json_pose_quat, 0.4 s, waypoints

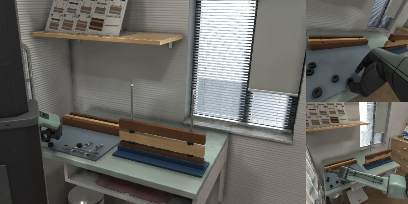R 491 -147 796, 36 0 -93, 0 -100 0, 19, tips 20 30 148, 20 83 150, 8 52 89, -13 48 80. Base. Camera -745 -152 1342, 89 -33 -31, -34 -94 1
{"arm": {"position": [0.491, -0.147, 0.796], "rotation": [0.001, 0.983, -0.002, 0.181], "gripper": 0.019, "thumb": [0.020, 0.030, 0.148], "index": [0.020, 0.083, 0.150], "middle": [0.008, 0.052, 0.089], "ring": [-0.013, 0.048, 0.080]}, "base": [0.000, 0.000, 0.000]}

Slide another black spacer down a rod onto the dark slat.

{"arm": {"position": [0.503, -0.145, 0.773], "rotation": [0.000, 0.983, -0.002, 0.181], "gripper": 0.017, "thumb": [0.019, 0.031, 0.148], "index": [0.020, 0.079, 0.149], "middle": [0.007, 0.053, 0.089], "ring": [-0.013, 0.049, 0.079]}}
